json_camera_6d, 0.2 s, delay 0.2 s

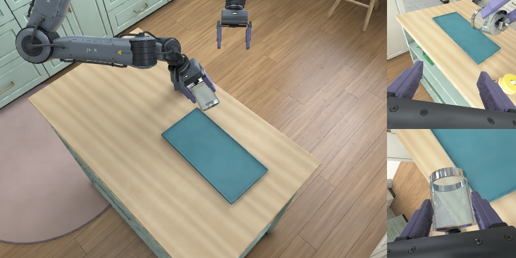R 30 -121 1104, 53 54 65, -84 46 31, 67. L 147 -307 1211, -3 100 0, -100 -3 3, 94. Base. Camera 1036, -3 -54 -84
{"right": {"position": [0.030, -0.121, 1.104], "rotation": [0.129, 0.707, -0.695, -0.835, 0.456, 0.308], "gripper": 0.067}, "left": {"position": [0.147, -0.307, 1.211], "rotation": [-0.034, -0.006, -0.999, -0.999, -0.028, 0.034], "gripper": 0.094}, "base": [0.000, 0.000, 0.000]}

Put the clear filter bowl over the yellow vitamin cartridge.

{"right": {"position": [-0.002, -0.188, 1.125], "rotation": [-0.069, 0.964, -0.255, -0.848, 0.078, 0.525], "gripper": 0.047}, "left": {"position": [0.073, -0.284, 1.266], "rotation": [-0.081, -0.088, -0.993, -0.990, -0.111, 0.091], "gripper": 0.094}, "base": [0.000, 0.000, 0.000]}
